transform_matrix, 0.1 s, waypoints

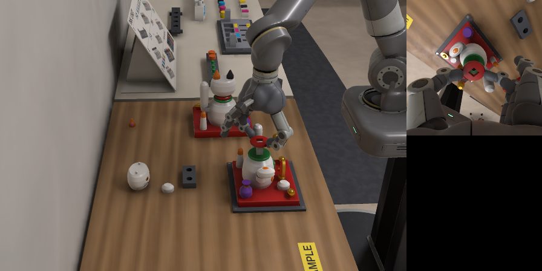R 458 230 148, 1 -1 -100, 70 -72 1, 41, tips 0 -34 158, 30 94 176, 0 30 161, -30 103 174. Base. Camera 647 1365 904, -3 -84 -54, -100 4 0
matrix: 0.719 0.695 0.009 0.458 0.695 -0.719 -0.007 0.230 0.002 0.011 -1.000 0.148; gripper: 0.041; thumb: 0.000 -0.034 0.158; index: 0.030 0.094 0.176; middle: 0.000 0.030 0.161; ring: -0.030 0.103 0.174
base: 0.000 0.000 0.000

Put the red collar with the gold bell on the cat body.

matrix: 0.718 0.696 0.009 0.458 0.696 -0.718 -0.007 0.229 0.002 0.011 -1.000 0.142; gripper: 0.026; thumb: 0.000 -0.028 0.156; middle: 0.000 0.020 0.157; ring: -0.030 0.108 0.169
